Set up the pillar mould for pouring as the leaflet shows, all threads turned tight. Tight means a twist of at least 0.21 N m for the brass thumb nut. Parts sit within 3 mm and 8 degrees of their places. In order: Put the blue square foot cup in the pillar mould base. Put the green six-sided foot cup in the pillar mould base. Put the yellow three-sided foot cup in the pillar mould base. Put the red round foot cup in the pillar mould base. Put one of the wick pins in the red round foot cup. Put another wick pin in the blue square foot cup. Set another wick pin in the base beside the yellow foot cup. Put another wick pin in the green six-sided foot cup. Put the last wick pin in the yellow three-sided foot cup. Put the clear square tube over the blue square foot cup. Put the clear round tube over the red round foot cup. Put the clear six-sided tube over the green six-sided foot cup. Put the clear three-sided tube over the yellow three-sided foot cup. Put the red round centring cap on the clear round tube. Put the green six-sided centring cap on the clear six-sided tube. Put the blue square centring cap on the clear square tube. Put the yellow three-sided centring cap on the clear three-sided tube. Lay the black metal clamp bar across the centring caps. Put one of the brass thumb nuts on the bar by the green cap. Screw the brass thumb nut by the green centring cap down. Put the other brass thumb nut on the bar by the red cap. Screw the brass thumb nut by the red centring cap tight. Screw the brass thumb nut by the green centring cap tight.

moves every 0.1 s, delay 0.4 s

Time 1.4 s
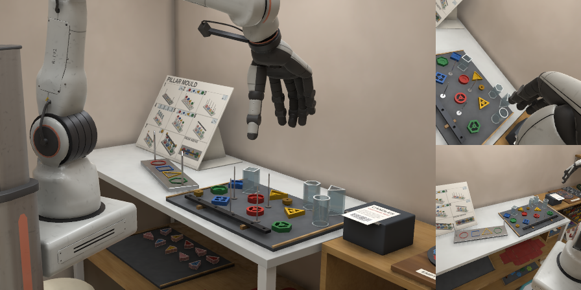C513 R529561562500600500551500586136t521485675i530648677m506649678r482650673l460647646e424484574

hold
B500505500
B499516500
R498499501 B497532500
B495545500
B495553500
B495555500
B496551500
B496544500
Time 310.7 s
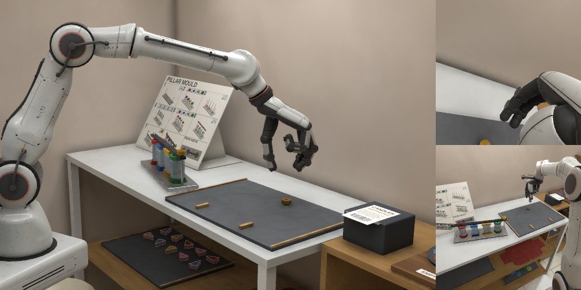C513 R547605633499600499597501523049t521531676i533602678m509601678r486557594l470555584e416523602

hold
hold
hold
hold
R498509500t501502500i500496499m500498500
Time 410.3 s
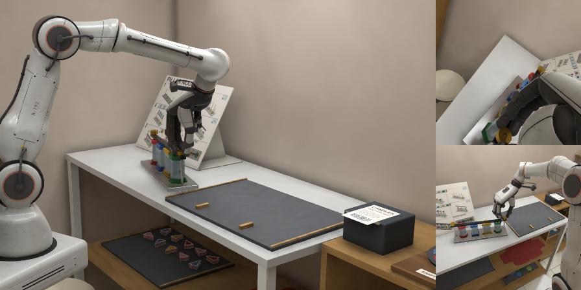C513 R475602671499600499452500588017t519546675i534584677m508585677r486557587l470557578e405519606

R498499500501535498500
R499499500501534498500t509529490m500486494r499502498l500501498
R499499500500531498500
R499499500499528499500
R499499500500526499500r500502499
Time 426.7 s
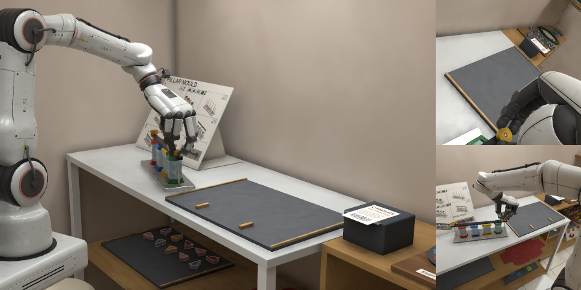C513 R472602671501600501578500438017t518548676i534584677m509587677r486560580l469559572e385515603

hold
Rt514529489
hold
Rt508515496i498492498m500493498
Rt499500500i500499500m500499500l500500501
R500499499t500499500i500501500m500501500l500500501
Rt500499500i500502500m500502500l501500500
Rt501499500i500502500l501500500
Rt501498500i500503500m500503500
Rt503492500i499508500m500507500r501497504l501498503
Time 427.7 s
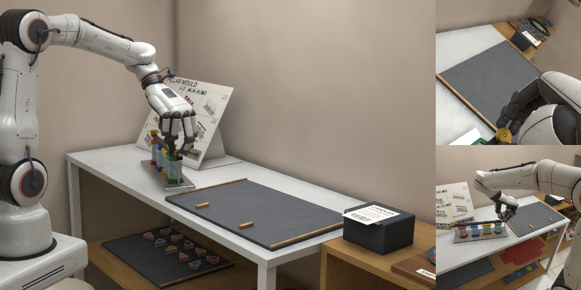C513 R472602670500600501573500432018t516546676i535585678m508587678r485561579l469559573e386515606

Rt504492500i499509500m500507500r500498504l500498504
Rt503495500i499505500m500504500r500497509l501497508
Rr500499505l501499505
Rt501500500
Rr500500503l501500502
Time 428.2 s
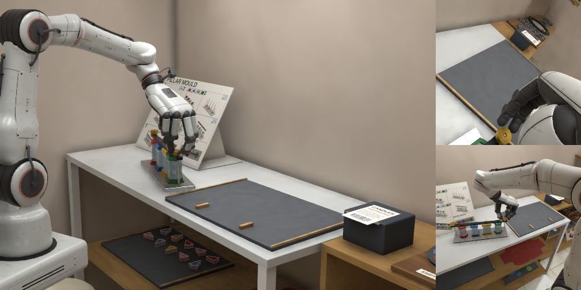C513 R472602670500600500573500431031t518541676i535592678m508593678r486560581l469558574e387516607

Rr500501504l501500502
Rr500500503l500500502
Rr500500503l500500503
R500494499t500498500i500502500m500502500
R500485499r500499502
R498474498
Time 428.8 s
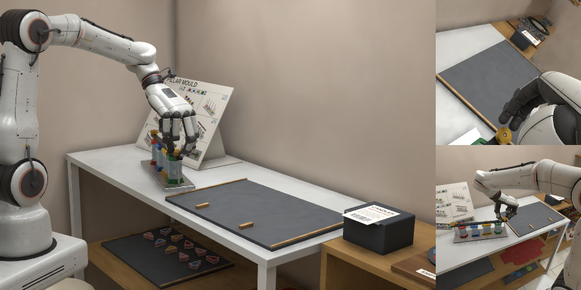C513 R472602670500600500573500431037t521537676i534595678m509595678r486558590l470556582e387516607

R494465496r500499501l501500500
R490462492500501500500
R485465488
R484474488
R486483490
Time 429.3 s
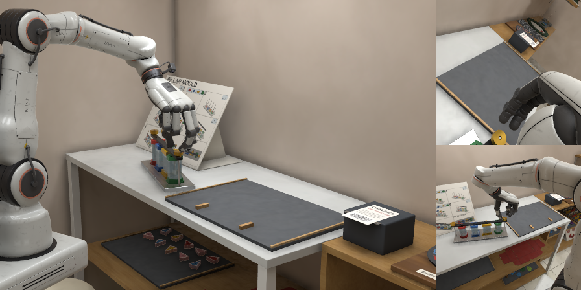C513 R472598670500600501573500431040t521536676i534597678m509597678r486558593l469556584e386515605

R492492493
R496497496
hold
hold
hold
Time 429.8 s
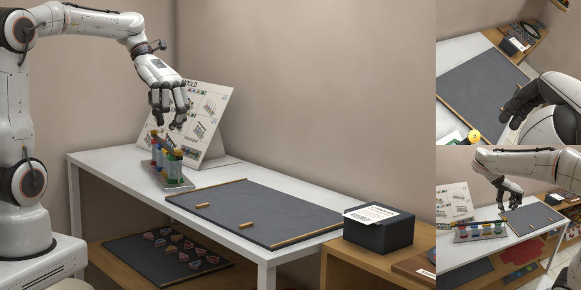C513 R465580665500600501572500431040t521536676i534597678m509597678r486557594l470556584e380514598

hold
hold
R500500500
hold
hold
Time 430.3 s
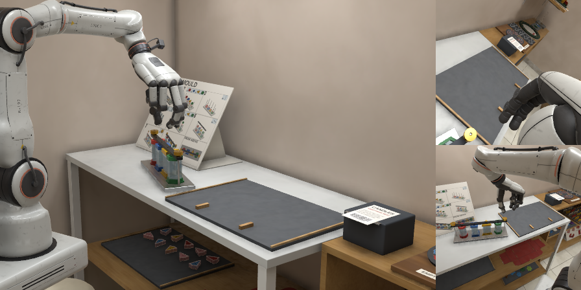C513 R464580664500600501572501431040t521536676i534597678m509597678r486557594l470556584e380514597

hold
hold
hold
hold
hold
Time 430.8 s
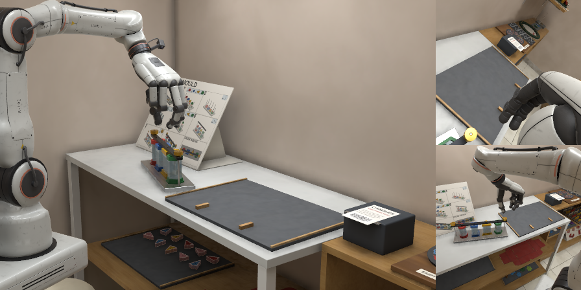C513 R464580665500600501572501431040t521536676i534597678m509597678r486557594l470556584e380514597

done
